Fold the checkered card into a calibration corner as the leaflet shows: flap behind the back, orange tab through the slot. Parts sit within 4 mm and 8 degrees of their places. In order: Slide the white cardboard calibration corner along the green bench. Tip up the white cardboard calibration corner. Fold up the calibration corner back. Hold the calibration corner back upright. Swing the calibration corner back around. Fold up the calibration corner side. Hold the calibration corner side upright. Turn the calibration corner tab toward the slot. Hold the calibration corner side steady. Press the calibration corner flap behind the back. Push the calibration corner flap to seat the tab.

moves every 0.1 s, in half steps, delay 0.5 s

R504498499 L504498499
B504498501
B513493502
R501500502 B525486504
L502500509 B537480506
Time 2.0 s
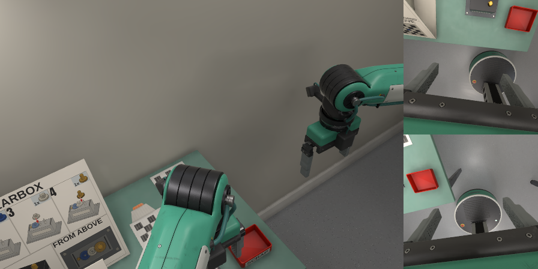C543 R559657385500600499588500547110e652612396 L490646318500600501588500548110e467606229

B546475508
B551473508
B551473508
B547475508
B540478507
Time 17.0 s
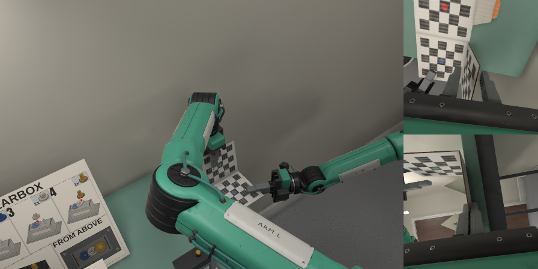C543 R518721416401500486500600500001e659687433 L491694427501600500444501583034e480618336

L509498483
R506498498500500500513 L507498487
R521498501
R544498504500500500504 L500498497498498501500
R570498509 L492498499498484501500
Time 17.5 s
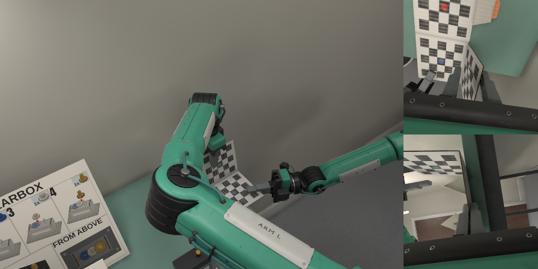C543 R518721416401500486500600500003e659687433 L491694426501600500444500583023e479618335

R583496509 L482498499500470503500
R560492506 L474498500501462502500
R531486501501502502504 L471496502501460502500
R518476497 L472496504500460500500
R524468495500502500500 L475496504500460500500
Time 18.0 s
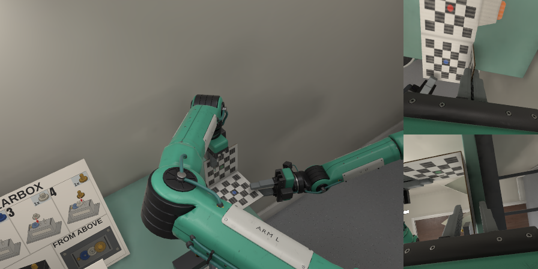C543 R524721417401500487500600500030e667685434 L492694424501600500443501582002e479617334

R528460491500502500500 L479496506501460502500
R528460484500502500504 L482496503501462502500
R524460479501504502500 L487496503500462500500e509496511
R519460475 L488498501500462500500
R512464470500502500500 L493496500501464502500
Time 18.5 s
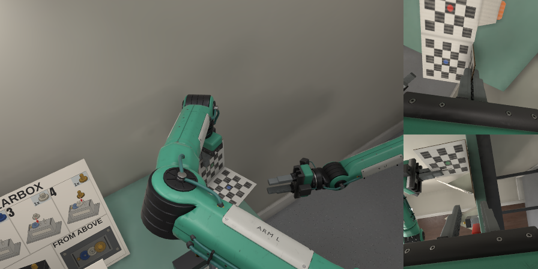C543 R536718418401500488500600500034e678684434 L485694425501600500418501557002e478618334

R507464470500502500500 L496498495501464502500
R506466465501502502500 L501498494500464500500
R509466465501504502503 L504498492500462500500
R505472474 L510498490500462500500
R502482483501504502500 L515500486500462500500
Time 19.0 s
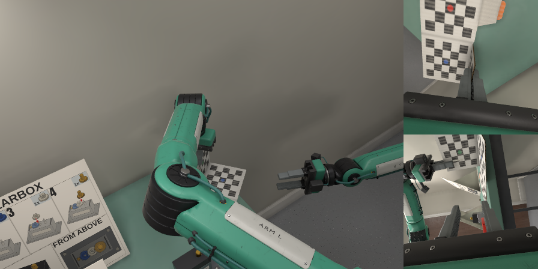C543 R542708414400500490500600501038e689693427 L481694426500600500403500525002e479617335

R501488492 L520500487500462500500
R502494496498502501500 L522500486500460500500
L525500486498460501500
L526500485498462501500
L520498490500472500500
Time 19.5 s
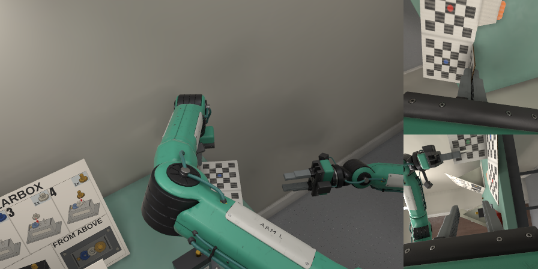C543 R543701407400501492501600501041e690716404 L482694424500600500400500491002e479615334

hold
L503498498
hold
R502500499500500500496
R500520497
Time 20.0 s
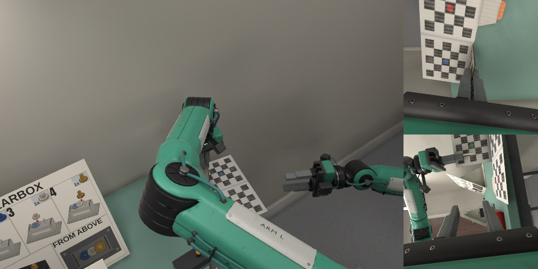C543 R543700406400500493500600500041e689718402 L488694421500600500410500457002e479612332

R498546497
R488572497499498498497
R474584495
R462576499499500498500
R450552498499500498492
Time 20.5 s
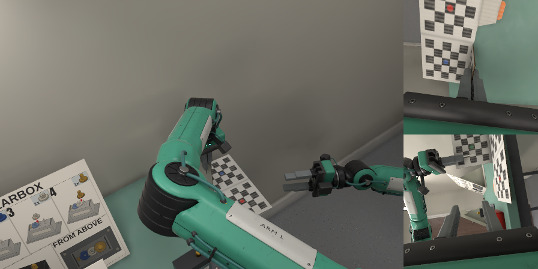C543 R543701406400500493500600500037e690717403 L488694421500600500411500455002e479612332

R442526494
R440508494499500498492
R450500493
R464498495
R480498497
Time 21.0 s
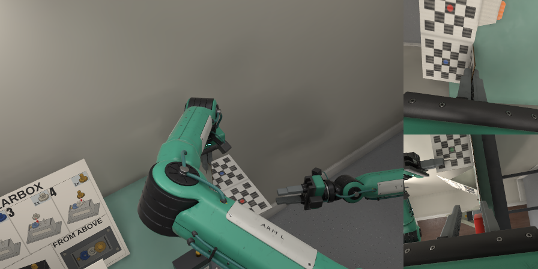C543 R537719406400501493501600499026e682707417 L488694421500600500411500455002e479612332

R493496498
hold
R503496498500500500482
R502498499
hold
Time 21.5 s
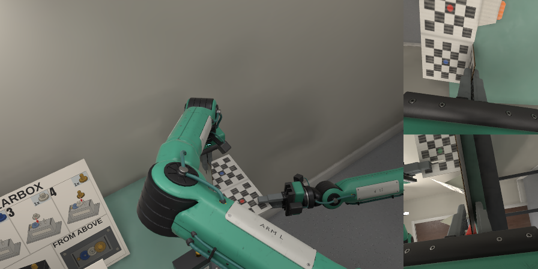C543 R524722405400501493501600499018e671710415 L488694421500600500411500455002e479612332

hold
hold
hold
L498496497500500500524
L495490496500502500528
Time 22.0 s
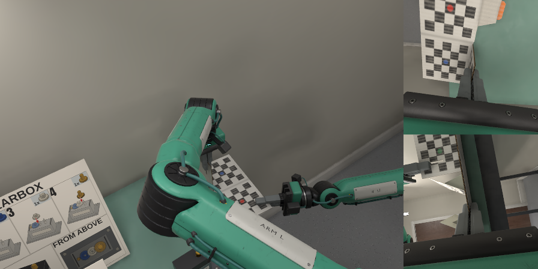C543 R523722405400501493501600499002e671710415 L488694421500600500411500455002e479612332

L496476495500516500500
L498464494498530501500e503486498
L494456492498538501500e501486494
R500494497499500498500 L489456489500540500500e497488490
R498482497488500494500 L484460482500540500500
R499468498475500487500e495576405 L481466479500538500500
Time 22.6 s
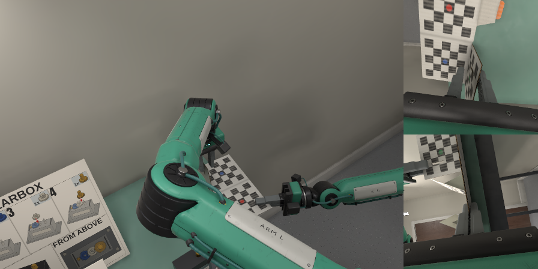C543 R523722405400501493501600499001e671710415 L487693420500600501410500456030e478611331

R498464501467500483500e482568405 L477470477500538500500
R496464505465502481500e470542435 L475476474500538500497
R487466503464502482500e460522460 L472484471500538500500
R478468501464502482500e451510475 L470490468500540500497
R472468496464500482500e442502487 L467494467500540500500
